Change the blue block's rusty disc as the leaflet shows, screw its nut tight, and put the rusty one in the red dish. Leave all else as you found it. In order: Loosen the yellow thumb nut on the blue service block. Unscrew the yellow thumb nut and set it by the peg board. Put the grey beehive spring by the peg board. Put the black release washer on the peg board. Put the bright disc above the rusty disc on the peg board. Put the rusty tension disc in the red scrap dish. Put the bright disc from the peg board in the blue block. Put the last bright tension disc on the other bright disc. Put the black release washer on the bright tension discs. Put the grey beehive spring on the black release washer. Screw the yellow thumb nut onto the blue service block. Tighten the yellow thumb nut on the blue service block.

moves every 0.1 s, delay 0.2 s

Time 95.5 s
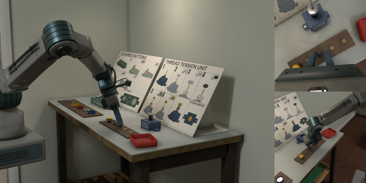C511 R488615649532595502507500400030e443522573

hold
R500500500500500500497
hold
R500500500500500500497
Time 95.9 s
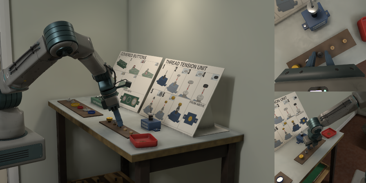C511 R488616649532595502507500400029e443522573

hold
R500500500500500500497
hold
R500500500500500500497
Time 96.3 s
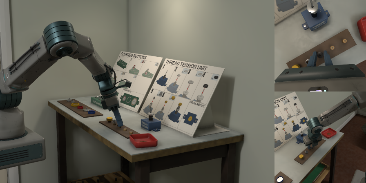C511 R488616649532595502507500400024e443522573

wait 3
R500491500
R501482500e493494497
R505475501e492493497
R511472502e493493500
